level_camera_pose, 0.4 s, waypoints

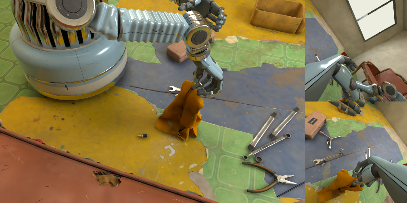R 150 604 543, -47 87 -17, 83 49 24, 0, tips 15 85 124, 25 96 126, 6 97 127, -11 92 122, -28 95 107. L 164 457 738, -43 -17 -89, -90 -4 44, 108, tips 16 -23 126, 25 -155 127, 7 -155 127, -11 -156 122, -28 -156 103. Camera 836, 1 78 62, 100 -1 0
R538651386453587483583549524000t500500500i500500500m500500500r500500500l500500500 L541614434457483411410496544108t500500500i500500500m500500500r500500500l500500500

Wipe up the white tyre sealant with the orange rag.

R532677382467587463586544527000t503514493i498489497m500493498l500501500
